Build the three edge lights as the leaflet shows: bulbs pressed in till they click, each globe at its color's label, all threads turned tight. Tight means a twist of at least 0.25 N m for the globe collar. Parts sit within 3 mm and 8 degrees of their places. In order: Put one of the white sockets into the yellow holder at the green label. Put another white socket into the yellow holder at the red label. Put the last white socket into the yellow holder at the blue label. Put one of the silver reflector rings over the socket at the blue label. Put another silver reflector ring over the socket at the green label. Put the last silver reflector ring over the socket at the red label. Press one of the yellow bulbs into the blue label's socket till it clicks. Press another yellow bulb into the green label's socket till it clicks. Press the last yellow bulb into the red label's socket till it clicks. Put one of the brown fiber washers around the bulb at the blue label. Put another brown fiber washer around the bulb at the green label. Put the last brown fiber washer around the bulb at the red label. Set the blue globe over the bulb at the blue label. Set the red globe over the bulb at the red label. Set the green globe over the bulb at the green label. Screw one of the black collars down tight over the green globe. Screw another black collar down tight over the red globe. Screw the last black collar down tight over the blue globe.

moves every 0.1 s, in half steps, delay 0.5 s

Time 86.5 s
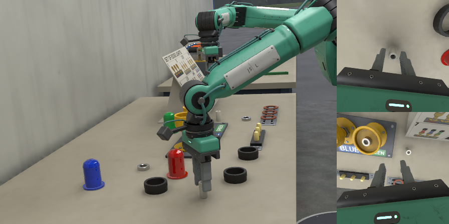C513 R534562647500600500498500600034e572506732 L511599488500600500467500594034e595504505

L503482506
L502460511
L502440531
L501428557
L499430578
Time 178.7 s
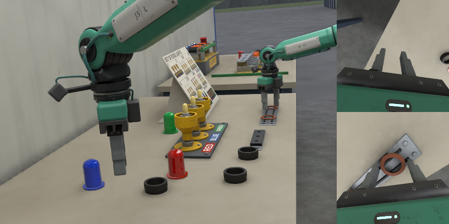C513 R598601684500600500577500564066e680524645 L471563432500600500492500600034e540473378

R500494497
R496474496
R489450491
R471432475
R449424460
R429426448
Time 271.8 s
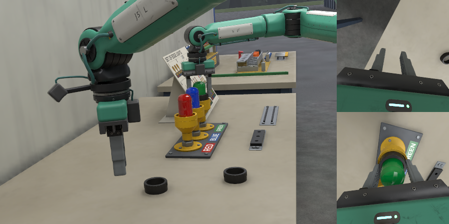C513 R522573631500600500600500503058e614514645 L471563432500600500492500600034e541473378

R504498499499610499500
R506498497499610499500e492494497
R506498497499610499500
R506498497499608499500
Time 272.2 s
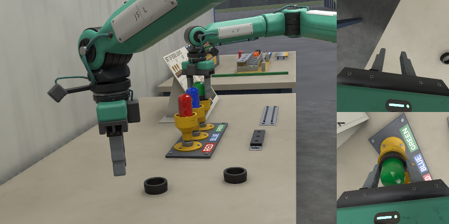C513 R522573631499600500565501424058e614513645 L471564432500600500492500600034e541473378

R506498497499608499500
R504498496499610499500
R504498496499610499500e494494497
R504498496497610500500
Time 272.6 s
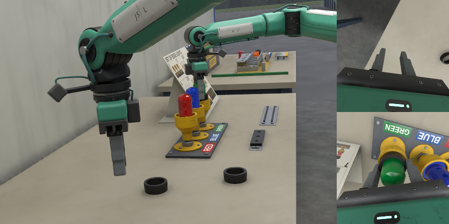C513 R522573631499600501491501400058e614512645 L471563432500600500492500600034e541473378

R504498496497610500500
R504498496497610500500
R504498496500610500500e494492497
R504498496500610500500
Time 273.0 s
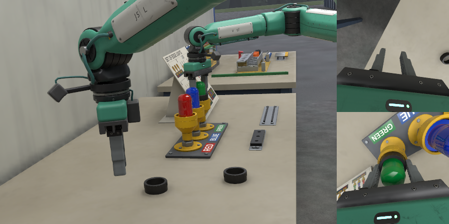C513 R522573631500600501430500429058e614512645 L471563432500600500492500600034e541473378

R503498494500608500500
R503498494499608501500
R502498496499610501500e494494497
R502498496500588500500
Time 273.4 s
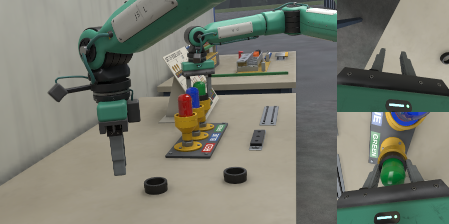C513 R522573631500600500400500509058e614511645 L471563432500600500492500600034e541473378

R502498496500544500500
R502498496500512500500
hold
hold
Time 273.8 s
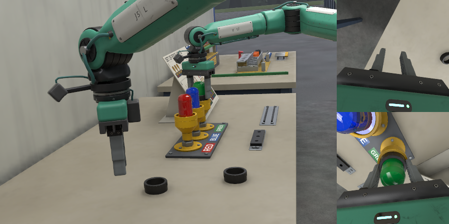C513 R522573631500600500436500577058e614510645 L471563432500600500492500600034e541473378

R501498499500500500500
hold
hold
hold
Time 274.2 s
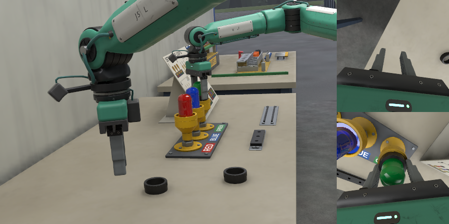C513 R522573631500600501462499592058e614509645 L471563432500600500492500600034e541473378

R501498499500500500500
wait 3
R501498499500500500510
R501498499500500500509
hold
hold
R503498500500490500500
R503498497500452500500
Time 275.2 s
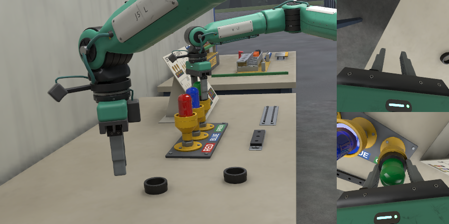C513 R522573631500600501462499593058e614509645 L471563432500600500492500600034e541473378

R503498497500414500500
R501498499500396500500
R501496499499392501500
R501498499499394501500e496500498
R501498499500394500500
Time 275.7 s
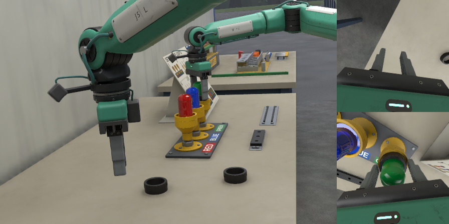C513 R522573631500600500460500592067e614510645 L471563432500600500492500600034e541473378

R501496499501394501500
R501498499500394500500
R503498500500392500500
R501498499500392500500e492500497
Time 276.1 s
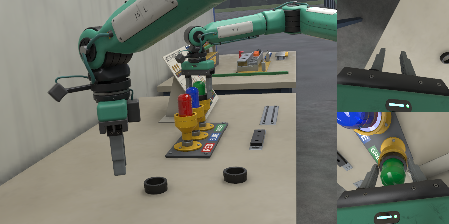C513 R522573631500600500411500546067e614511645 L471563432500600500492500600034e541473378

R501498499501394501500
R501498499500394503500
R503498500500394500500
R503498500500394500500e496500498
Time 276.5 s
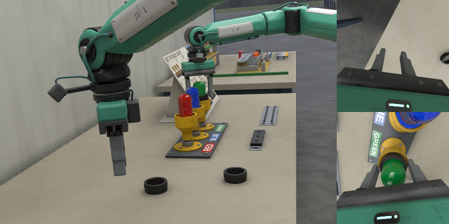C513 R522573631500600500407500463067e614512645 L471563432500600500492500600034e541473378

R501498499500392500500
R501498499500394500500
R501498499500394500500
R503498500500392500500
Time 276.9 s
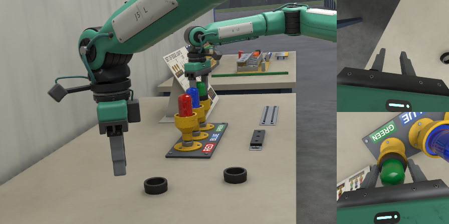C513 R522573631500600500451500413067e614512645 L471563432500600500492500600034e541474378

R503498500499392501500e496498498
R501498499499394501500
R501498499500394500500
R501500499500402500500
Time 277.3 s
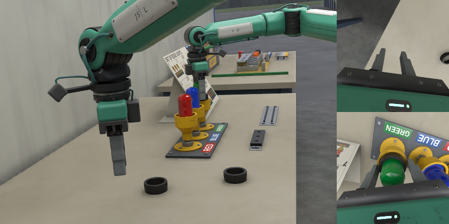C513 R522573631500600500525500403067e614513645 L471563432500600500492500600034e541473378

R501498499500440500500
R503498500500478500500
hold
hold
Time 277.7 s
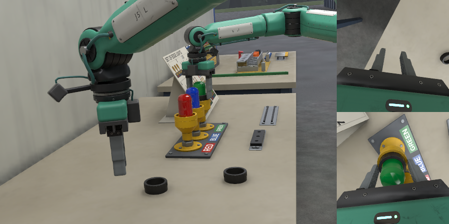C513 R522573631500600500590500456067e614514645 L471563432500600500492500600034e541474378

R501498499500502500485
hold
hold
hold
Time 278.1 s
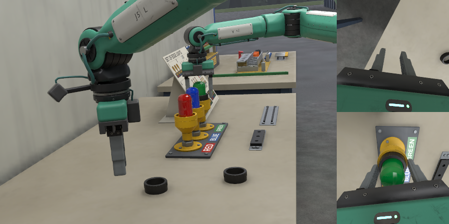C513 R522573631500600500600500492067e614514645 L471563432500600500492500600034e541474378

R503498497500510500500
R503498497500550500500
R503498497500590500500e499494499
R504498499500612500500
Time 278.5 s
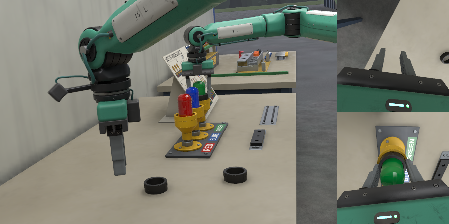C513 R522573631500600500600500491057e614514645 L471563432500600500492500600034e541474378

R504498499500616500500
R504498499500616500500
R504498499500612500500e492494497
R503498497500596500500
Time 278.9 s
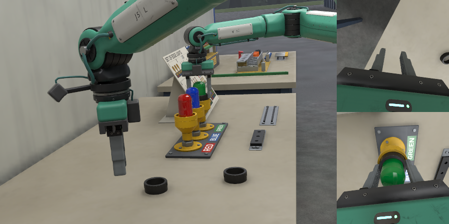C513 R522573631500600500595500469057e614514645 L471563432500600500492500600034e541473378

R503498497500578500500
R503498497500560500500
R504498499500550500500
R504498499500542500500
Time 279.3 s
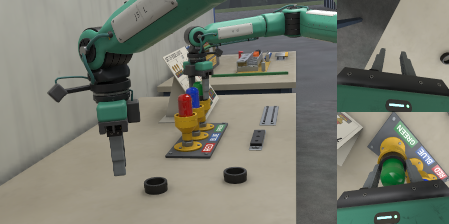C513 R522573631500600500551500414057e614514645 L471564432500600500492500600034e541473378

R506498497500538500500
R503498497499534499500
R504498496499528499500
R503498497500518500500
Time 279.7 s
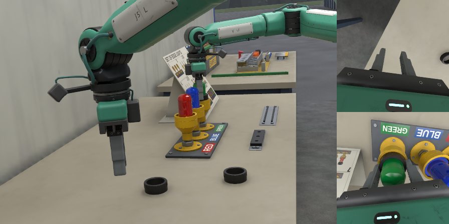C513 R522573631499600500491500400057e614513645 L471563432500600500492500600034e541473378

R503498497
hold
hold
R503498497500504500516
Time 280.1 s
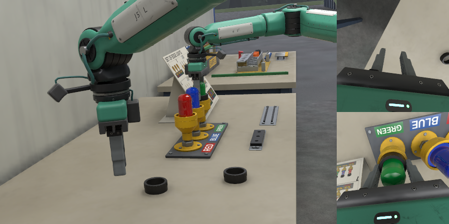C513 R522573631500600500467500406058e614513645 L471563432500600500492500600034e541473378

hold
hold
hold
R501492501
R503472500
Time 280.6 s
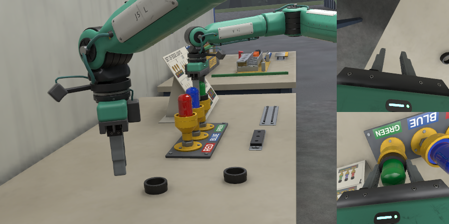C513 R522573631500600500464500407058e614513645 L471563432500600500492500600034e541473378

R501446499
R500424494500492500500e490468493
R498416486500482500500
R491422467500474500500
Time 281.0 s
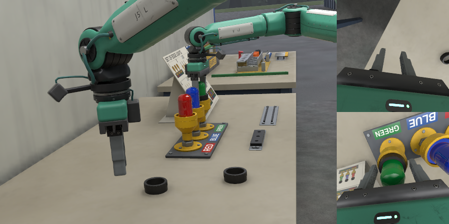C513 R522573631500600500462500407074e614513645 L471563432500600500492500600034e541473378

R486436447500466500500
R481450430500462500500
R478464421500462500500
R476474416500462500500
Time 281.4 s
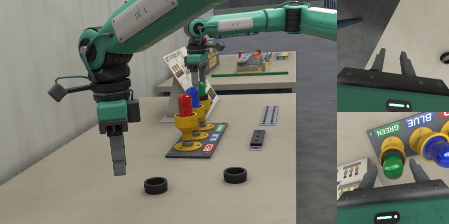C513 R522564631500600500464500407074e614509645 L471563432500600500492500600034e541473378

R476480416500460500500
R476486416500460500500e446484469
R474490414500460500500
R476492413500462500500
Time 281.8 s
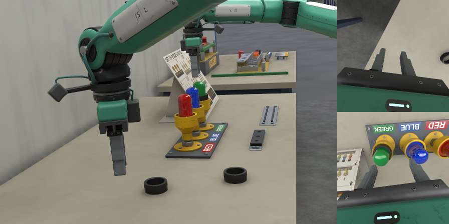C513 R519550621500600500486500401074e609504642 L471563432500600500492500600034e541474378

R477492414499462501500
R476494416499462501500
R476496416500462500500
R474496414500462500500
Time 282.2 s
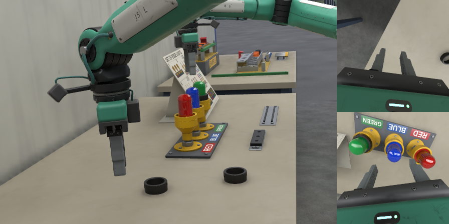C513 R512546602500600500518500402074e597500635 L471563432500600500492500600034e541473378

R476496416500462500500e446492452
R476498416499462501500e446494449
R477498414499462501500e447498446
R477500414499462501500e448502445
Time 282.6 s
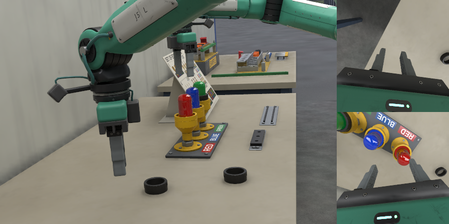C513 R507545586500600500542500409074e589499630 L471563432500600500492500600034e541473378

R474500414500460500500
R476502416500462500500
R476502416499462501500
R477504417499462501500
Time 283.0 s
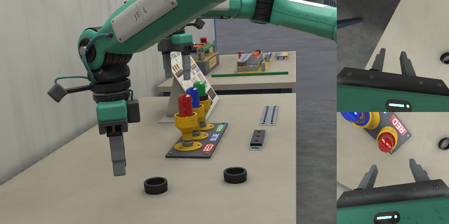C513 R501544568500600501565500424074e578498620 L471563432500600500492500600034e541473378

R477506417499462501500
R477512417500462500500
R477518420500462500500
R478530421499460501500
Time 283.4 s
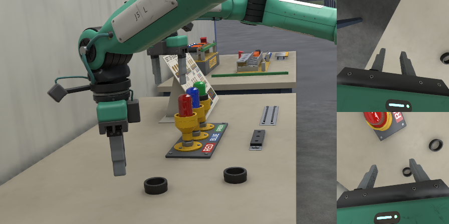C513 R495545548500600500585500448074e565498605 L471564432500600500492500600034e541473378

R480540429499462501500
R484552436499462501500
R486560444500462503500
R489570453499462501500
